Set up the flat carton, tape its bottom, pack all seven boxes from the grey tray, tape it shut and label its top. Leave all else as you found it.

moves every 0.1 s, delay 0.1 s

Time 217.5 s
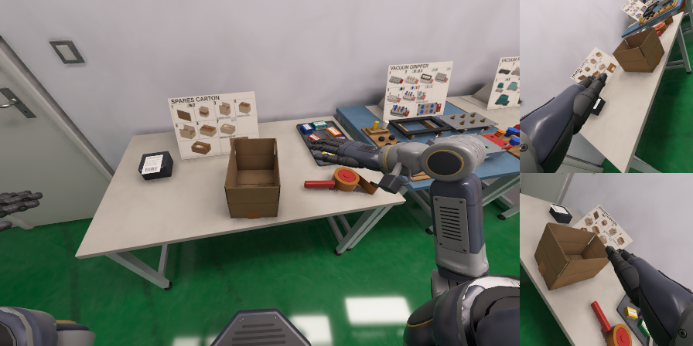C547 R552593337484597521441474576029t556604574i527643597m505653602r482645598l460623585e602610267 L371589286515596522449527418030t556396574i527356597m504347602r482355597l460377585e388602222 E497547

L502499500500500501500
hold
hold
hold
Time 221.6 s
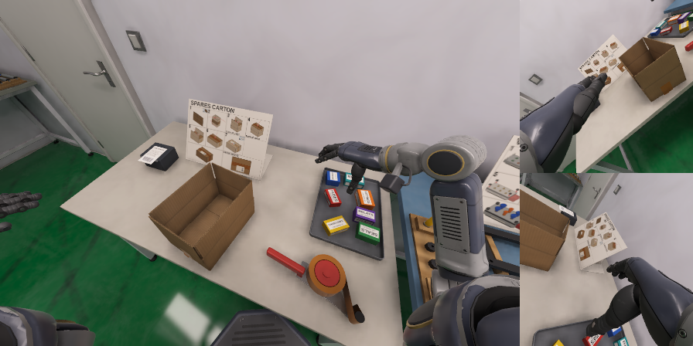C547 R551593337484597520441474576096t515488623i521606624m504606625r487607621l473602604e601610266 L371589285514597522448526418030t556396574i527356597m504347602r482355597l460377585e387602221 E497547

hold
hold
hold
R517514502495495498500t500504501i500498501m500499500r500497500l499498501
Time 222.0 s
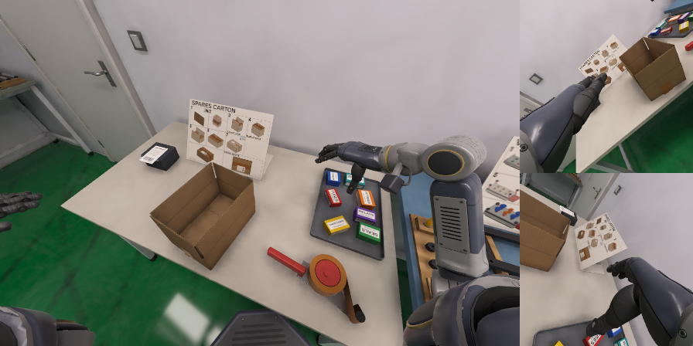C547 R552593337484597520441474576096t515488623i521606624m504606625r487607621l473602603e602610267 L371589286514597522449526418030t556396574i527356597m504347602r482355597l460377585e388602222 E497547

R533527504490491496500t500509501i500495501m500495500r500494500l500495503
R539531505488489496500r500494500l500496502
R538531506488489496500i500494501m500495500r500494500
R537531506488490496500i500495500m500495500r500495500
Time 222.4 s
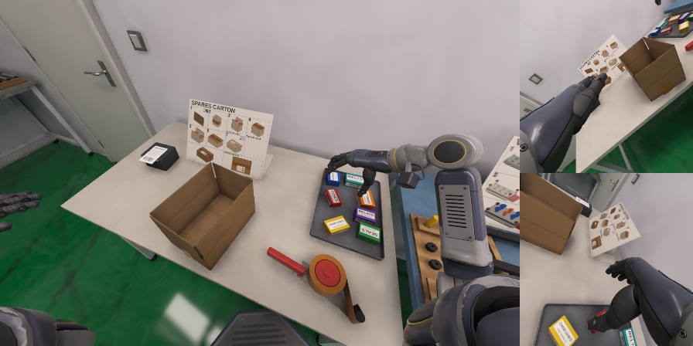C547 R565604339487599504430488570090t516497624i521601625m504602625r487601621l473597606e603609265 L371589286514597522449526418030t556396574i527356597m504347602r482355597l460377585e387602222 E497547

R537531505488490496500i500498500m500501500
R537531505488489495500i500499500m500497500
R537531505488489495500e509482512
R537532505489489495500e508480515
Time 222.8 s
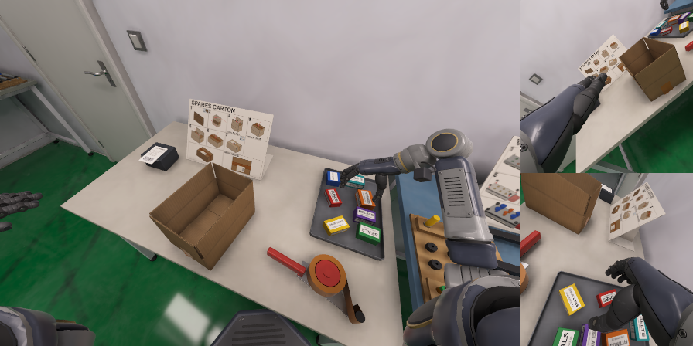C547 R581618340494599484419505559086t516497624i521597626m504599625r487597621l473597606e606604268 L371589286514597522449526418030t556396574i527356597m504347602r482355597l460377585e387602222 E497547

R537532505489489496500e505480519
R536532505488490496500
R534530505489490495500
R521518503494494496500
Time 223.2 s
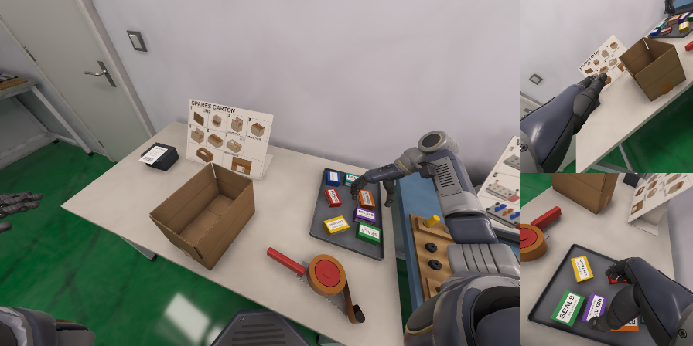C547 R597633342504594466412519543085t516497624i521597626m504597625r487597621l473597606e608596276 L371590286514597522449526418030t556396574i527356597m504347602r482355597l460377585e387602221 E497547

R508505500
hold
R500499498500500500500
hold
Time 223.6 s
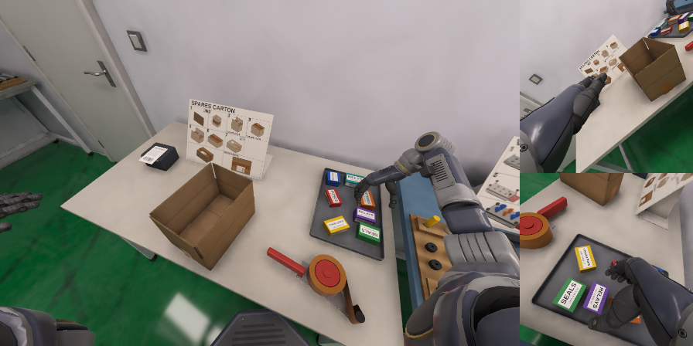C547 R601635342507593463411523539085t516497624i521597626m504597625r487597621l473597606e608592281 L371590285514597522449526418030t556396574i527356597m504347602r482355597l460377585e387602221 E497547

R500500500
hold
R500502499
R501518498501499500500
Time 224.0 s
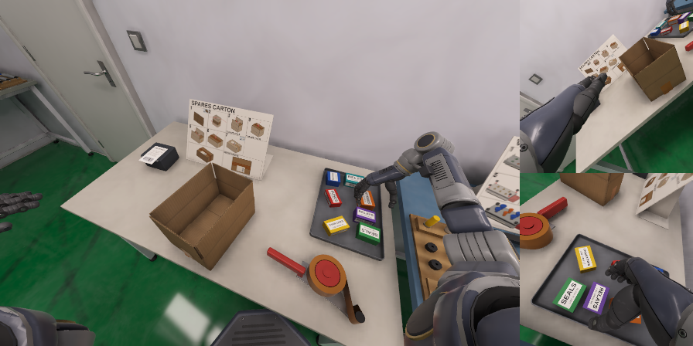C547 R601636343507593463411523539085t516497624i521597626m504597625r487597621l473597606e608592281 L371590285514597522449526418030t556396574i527356597m504347602r482355597l460377585e387602221 E497547

R502536498501498500500
R501541499
R500535499
R500526499
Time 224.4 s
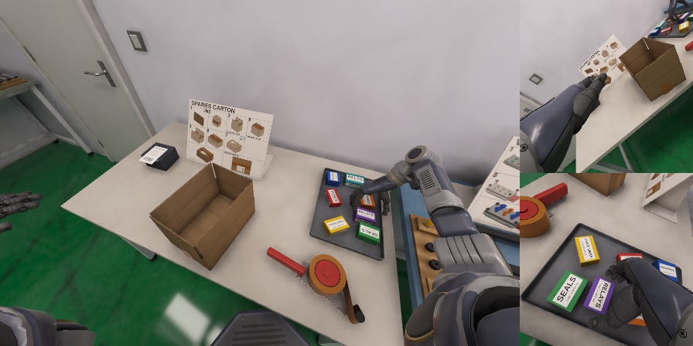C547 R601650342508593463410522537085t516497624i521597626m504597625r487597621l473597606e605596281 L371590286514597522449526418030t556396574i527356597m504347602r482355597l460377585e387602221 E497547

R500518499500500500500
R500509499
hold
R501500499
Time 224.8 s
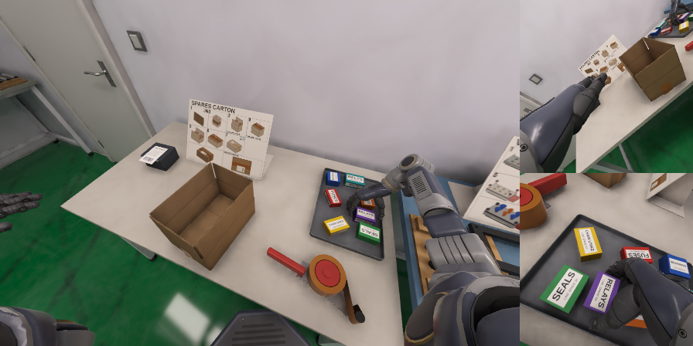C547 R601657342508593463410522537085t516497624i521597626m504597625r488597621l473597606e603598282 L371590285514597522449526418030t556396574i527356597m504347602r482355597l460377585e387602221 E497547

Rr500500501
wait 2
Rt499511501i500493500m500492500r500491500l500496502
Rt499514501i500489500m500488500r500489500l500493503
Rt500512500i500490500m500488500r500489500l500492503
Rt500499500i500497500m500501500l500492502
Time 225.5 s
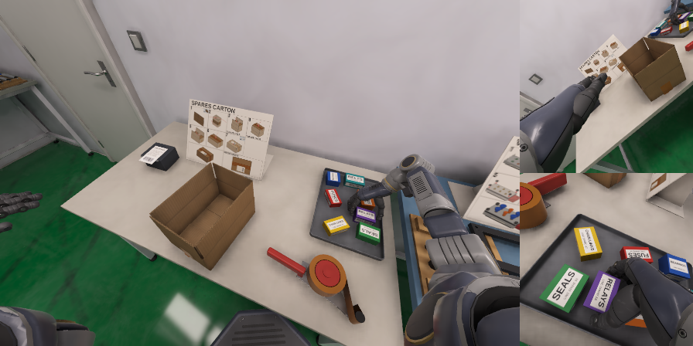C547 R602657342508593463410522537070t515505625i521590626m504590625r488590622l472594608e603599282 L371590286514597522449526418030t556396574i527356597m504347602r482355597l460377585e387602221 E497547

Rt501510500i500497500m500498500r500499500l500497501
Rt501524498i500491500m500495499
Rt502535495i500485500m500491499
Rt501531495r500499500
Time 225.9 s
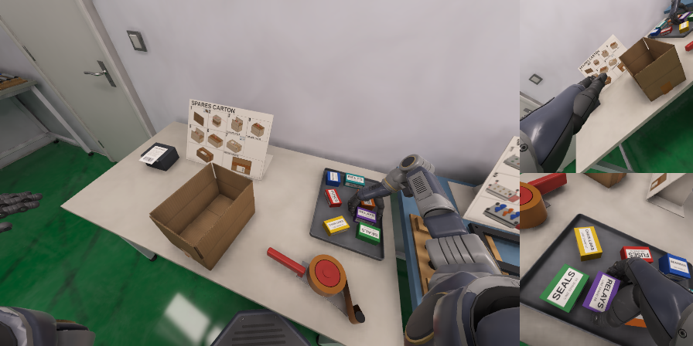C547 R602657342508593463410522537066t515508625i521588626m504589625r488586622l472588610e603598282 L371590285514597522449526418030t556396574i527356597m504347602r482355597l460377585e387602221 E497547

R498488500t502532494i500481498m500486498r500495500l500496500e505495498
R496466500500502500500i499480498
R493450499500506500500r500495499l500498499
R487447497500510500500t501531494
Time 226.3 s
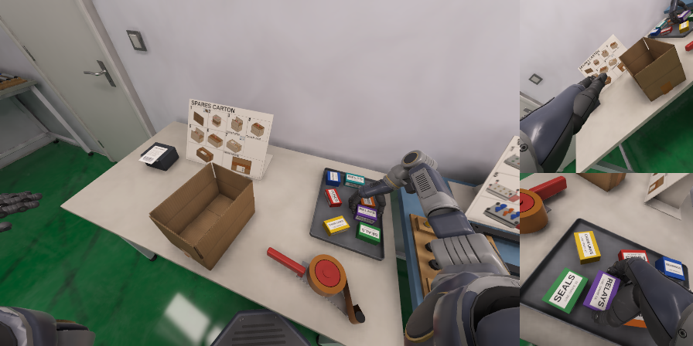C547 R601650342508593463410522538064t516510625i521588625m504589625r488585622l473584610e605597280 L371589285514597522449526418030t556396574i527356597m504347602r482355597l460377585e387602221 E497547

R483449497500512500500t500530495i500482499
R481449498500513500500t500528495i500483499m501488498e507493495
R481449499500513500500t500527496i500484499m501489499r501496500e510486496
R482449498499513501500t500526496i500485499e515477496
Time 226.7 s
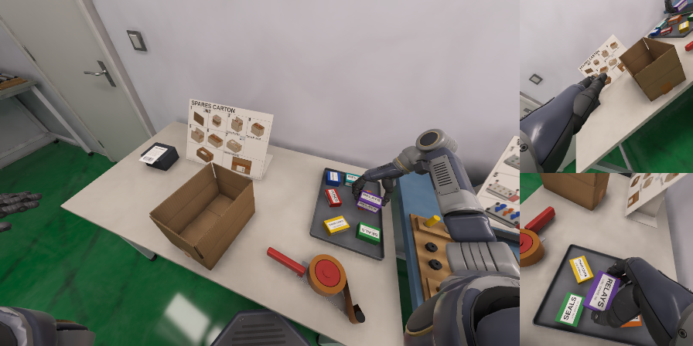C547 R594627342502593463418523553064t516509624i521588625m504589625r487585621l472584609e609595277 L371589285514597522449526418030t556396574i527356597m504347602r482355597l460377585e387602222 E497547

R481450497499513501500t499525497e517472496
R479451497500514501500t499524497e516469496
R471459497500515501500i500486500e509479498
R461472497500515500500m500490499e502492502
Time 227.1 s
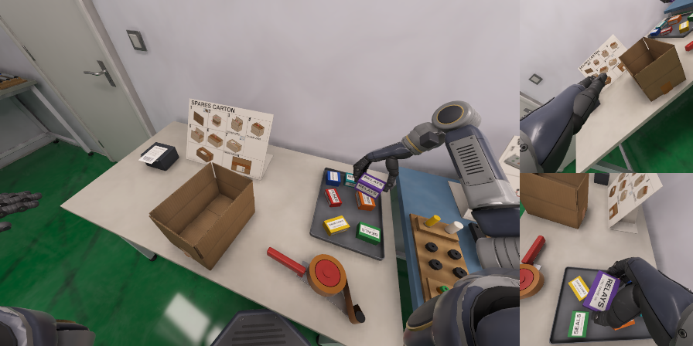C547 R585605341494593463430522568064t515509624i521588625m504589625r488584621l472584609e615583275 L371589285514597522449526418030t556396574i527356597m504347602r482355597l460377585e387602221 E497547

R453485497500515500500t501526497e497501505
R449494496500516501500t501528496i499484499m500489499e495505506
R447498495500516501500t501530495i499483499m500488499e494505508
R447499495500515501500t501531495e492503513
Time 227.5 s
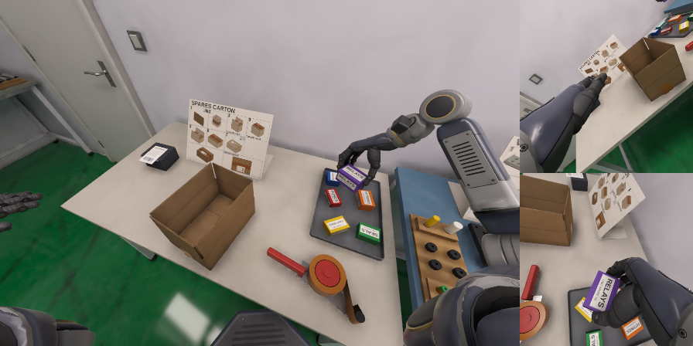C547 R565598340486593466448522582064t515509624i521588626m504589625r488585622l472584609e615582276 L371590286514597522449526418030t556396574i527356597m504347602r482355597l460377585e387602221 E497547

R447499496500515501500e491499517
R447500496500516501500
R448500495500516500500
R448499495500515500500
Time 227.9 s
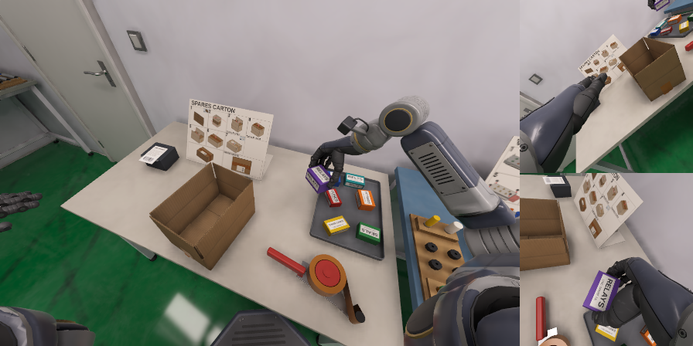C547 R541598339478593470468522592064t515509624i521588626m504589626r488585622l472584609e611582283 L371589286514597522449526418030t556396574i527356597m504347602r482355597l460377585e387602222 E497547

R447499496500515501500
R447499496500516501500e472487535
R448499495500516500500e468484536
R448499495500515500500e460486536
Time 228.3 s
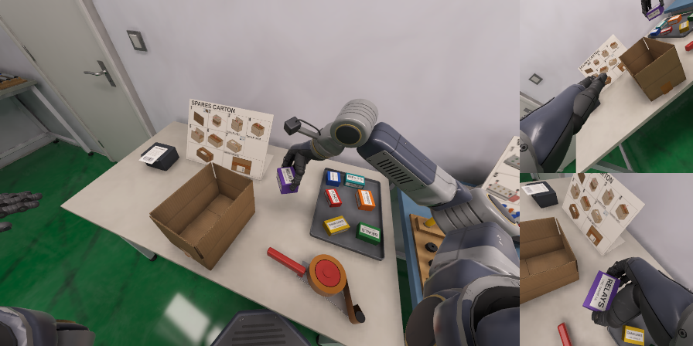C547 R518598338472593475489523597064t515509624i521588626m504589626r488584622l472584609e601578297 L371589286514597522449526418030t556396574i527356597m504347602r482355597l460377585e387602221 E497547

R447499494500515501500e453487534
R447499495500516501500e448487531
R448500495500516500500e443486527
R448499495500515500500t501529495e441488521
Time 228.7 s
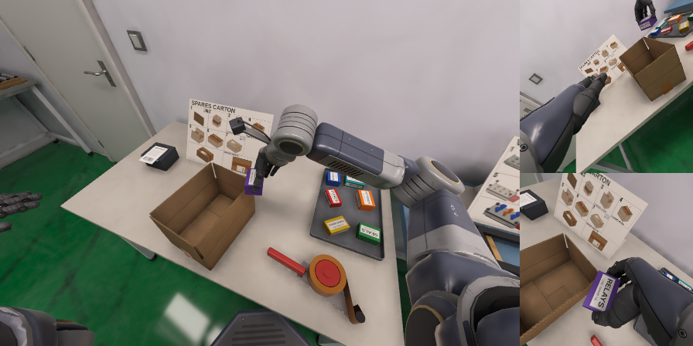C547 R494598336467593482512523597064t515509624i521588626m504589626r488584622l472584609e582572312 L371590285514597522449526418030t556396574i527356597m504347602r482355597l460377585e388602221 E497547

R448499495501515501500e440489515
R448499495501515501500e438489509
R448499495500515500500e437491503
R448500495500516500500e434492496
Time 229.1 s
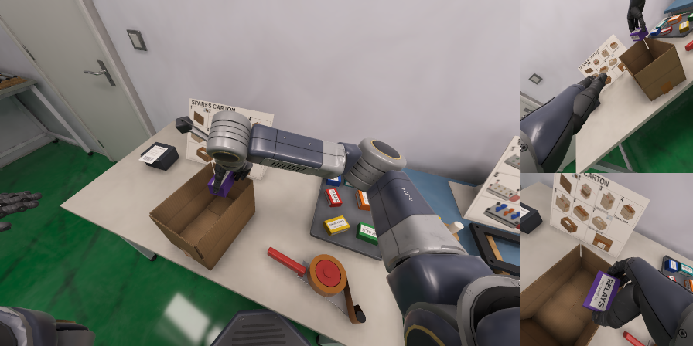C547 R471598335464593491533522592064t515509624i521588626m504589626r488585622l472584609e555566319 L371589285514597522449526418030t556396574i527356597m504347602r482355597l460377585e388601221 E497547

R453509495500514500500t500528496i500484499e443497492
R462523495501510501500e457506490
R476537497501506501500t500526496i500485499m500489498e473517491
R490547498500503501500e491523494
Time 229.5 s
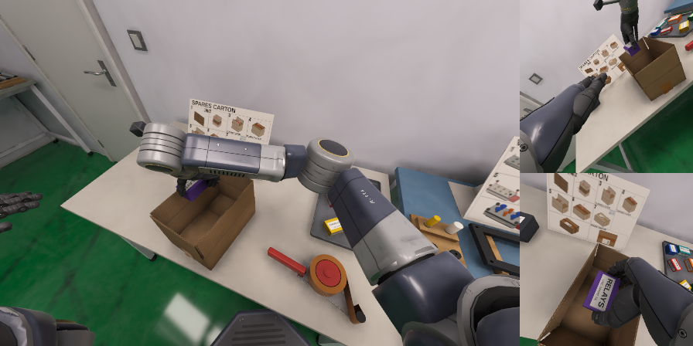C547 R450603334463593498551522583064t515509624i521588626m504589626r488585622l472584609e531566317 L372590285514597522449526418030t556396574i527356597m504347602r482355597l460377585e388602221 E497547

R500553499e501526496
R502553500t501525497i500486500
R502553499m500490499
R501553498
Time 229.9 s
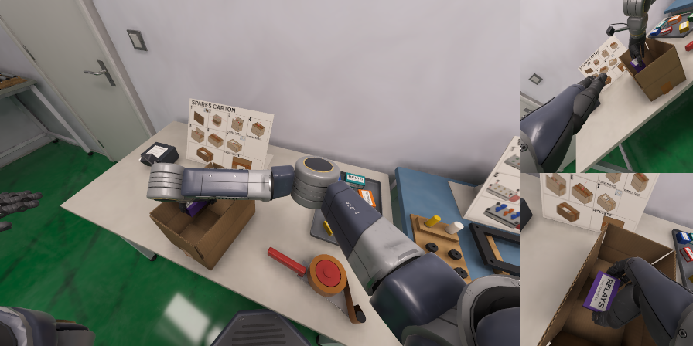C547 R447625334462593499554523581064t515509624i521587626m504589625r488584622l472584609e529577314 L372589285514597522449526418030t556396574i527356597m504347602r482355597l460377585e388602221 E497547

R501551499
R501546499t501527497i499485499m501489499
R502538499t501529496
R502527499i499484499
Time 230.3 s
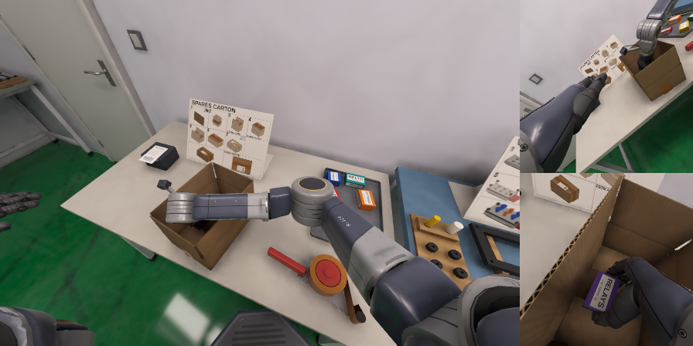C547 R447647334463593499553523581064t515509624i521587626m504589625r488584622l472584609e530588310 L372589285514597522449526418030t556396574i527356597m504347602r482355597l460377585e388602221 E497547

R501515499t501530495m500488498
R501505499t501531495i500483499
hold
hold
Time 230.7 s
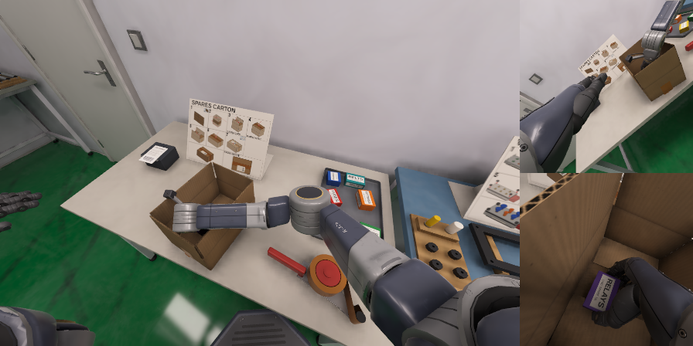C547 R447656333462593499553523581064t515509624i521587626m504589625r488584622l472584609e529592308 L372589285514597522449526418030t556396574i527356597m504347602r482355597l460377585e388602221 E497547

R501499499t500516499i500492500m500494500r500498500
Rt500500499i499500500m500499500r499500500
Rt500499500i500502500m500501500r500502500l500502500
Rt500498500i500503500m500503500r500503500l500503500
Rt500497500i500504500m500504500r501505500l500504500
Rt500492500i500505500m500505500r500508500l501506499
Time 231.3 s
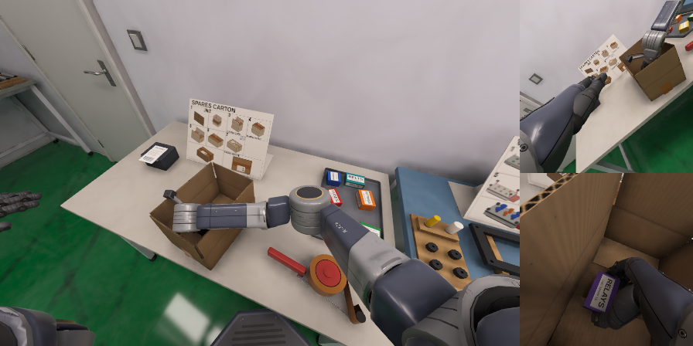C547 R447656333462593499553523581069t514506624i521590626m504591626r487586622l472586609e529592308 L372589285514597522449526418030t556396574i527356597m504347602r482355597l460377585e388602221 E497547

Rt500494500i500503500m500503500l501505499
Ri500500499m500500499l500504499
Rl499503499
Rm500499500
